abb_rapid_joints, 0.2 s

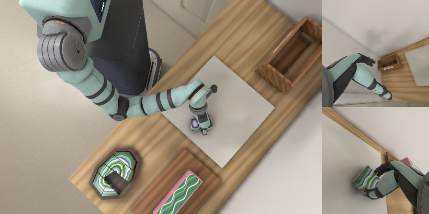R joints 24 21 -14 96 35 -128 118, 492 -309 37, 0 0 -100, 51 -86 0, 49, tips 12 9 105, 18 71 106, 4 70 105. L joints 132 45 -86 86 128 -100 101, 478 15 499, 0 0 -100, -100 0 0, 81, tips 13 10 103, 18 -89 104, 3 -90 105. Torso joints 324. Base. Camera 356 -422 1041, -4 14 -99, 98 21 -1
T_ROB_R: MoveAbsJ [24.4,21.4,-14.2,96.4,35.5,-127.9,118.1], vmax, fine, tool0;
T_ROB_R: g_MoveTo 48.6;
T_ROB_R: Set_thumb [12.5,9.0,104.6];
T_ROB_R: Set_index [17.6,70.6,105.7];
T_ROB_R: Set_middle [3.6,69.8,105.4];
T_ROB_L: MoveAbsJ [131.8,45.0,-86.0,86.5,128.0,-100.1,100.6], vmax, fine, tool0;
T_ROB_L: g_MoveTo 80.6;
T_ROB_L: Set_thumb [12.7,10.3,103.3];
T_ROB_L: Set_index [17.8,-89.1,104.3];
T_ROB_L: Set_middle [3.5,-89.6,105.2];
Set_torso [323.9];
Set_base [0.0,0.0,0.0];

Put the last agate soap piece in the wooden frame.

T_ROB_R: MoveAbsJ [24.7,20.6,-12.8,97.7,36.1,-130.3,117.8], vmax, fine, tool0;
T_ROB_R: g_MoveTo 33.2;
T_ROB_R: Set_thumb [13.5,23.0,102.5];
T_ROB_R: Set_index [17.6,60.8,104.3];
T_ROB_R: Set_middle [3.5,63.0,104.0];
Set_base [0.0,0.1,0.0];
